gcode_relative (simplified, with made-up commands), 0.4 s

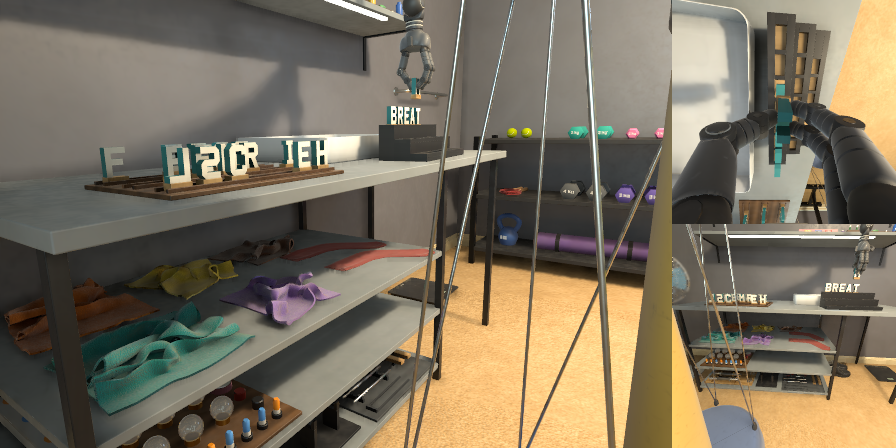R 745 -790 1055, -6 0 -100, -99 -14 6, 11, tips 0 -18 176, 15 16 178, -15 16 178. Base. Camera -118 645 906, 64 -74 -21, -76 -65 -2

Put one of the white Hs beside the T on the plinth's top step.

G91 G1 X12.2 Y-56.2 Z-40.2 A0.0 B0.0 C0.0 S0.0
